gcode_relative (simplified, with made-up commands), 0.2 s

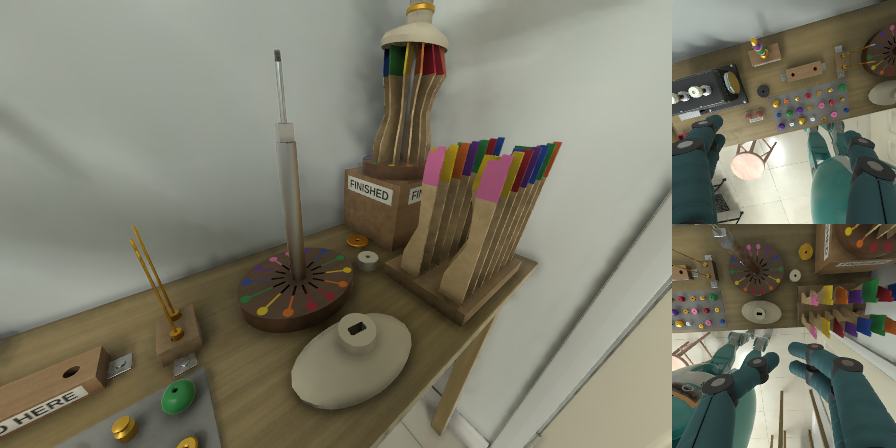R 379 -213 1162, 0 0 -100, 30 -95 0, 9, tips 0 -14 145, 12 13 146, -12 13 146. L 340 322 1127, 1 0 -100, 0 -100 1, 126, tips 0 75 145, 12 -74 147, -12 -74 147. Base. Head -19 27. Camera 194 -30 1054, 84 -29 -45, -32 -95 0

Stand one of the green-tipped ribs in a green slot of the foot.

T1 G91 G1 X6.2 Y-20.1 Z-6.2 A0.0 B0.0 C0.0 S9.9
